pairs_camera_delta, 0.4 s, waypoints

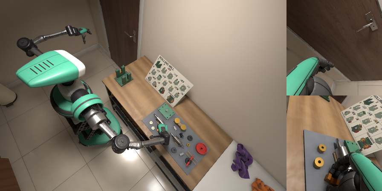R 139 300 1171, -3 44 90, -1 -90 44, 24, tips 14 27 124, 24 66 126, 6 66 126, -10 40 66, -22 39 60. L -535 -552 1293, -1 28 96, -36 90 -26, 96, tips 15 12 123, 21 -106 124, 4 -106 125, -13 -107 122, -28 -104 102. Base. Camera 1187, 7 -46 -88

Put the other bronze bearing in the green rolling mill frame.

R: position x=+0 y=+0 z=+0 rotation rx=+0.1 ry=-0.1 rz=+0.0 grip=-24 thumb thumb_x=+1 thumb_y=+7 thumb_z=+0 index index_x=+0 index_y=-10 index_z=+0 middle middle_x=+0 middle_y=-8 middle_z=+0 ring ring_x=+0 ring_y=+0 ring_z=-1 little little_x=+0 little_y=+0 little_z=+0 | L: position x=+0 y=+0 z=+0 | base forward=+0 left=+0 turn_left=+0.0
